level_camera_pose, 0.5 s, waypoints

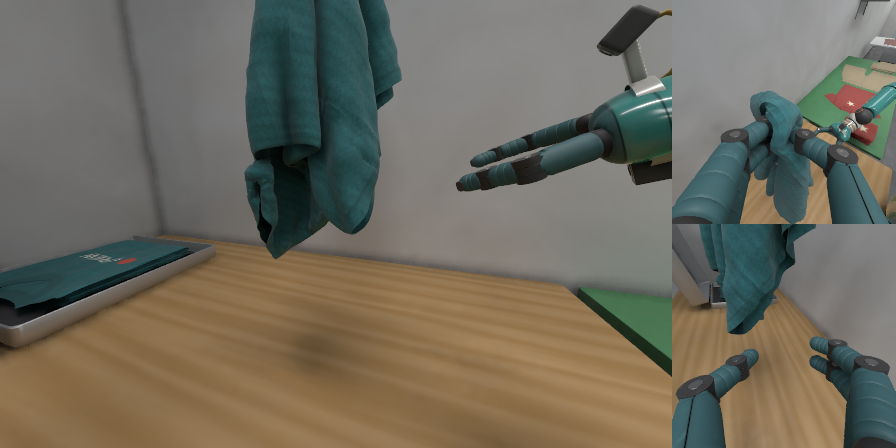R 164 10 272, -67 36 65, 64 -17 75, 56, tips 0 -37 145, 12 36 147, -12 36 147. L -44 -361 344, 83 45 33, 33 8 -94, 0, tips 0 8 145, 12 -3 147, -12 -3 147. Base. Head -2 14. Camera 297, 0 24 97, 100 0 0
R541502318433536565564483575056t500500500i500500500m500500500 L489410336583545533533508406000t500500500i500500500m500500500 B500500500 E500500

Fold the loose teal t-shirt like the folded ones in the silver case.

R541503318433535565564484575056i500501500 L489409336583545532532509406000t500470480i500525485m500525484 E500499
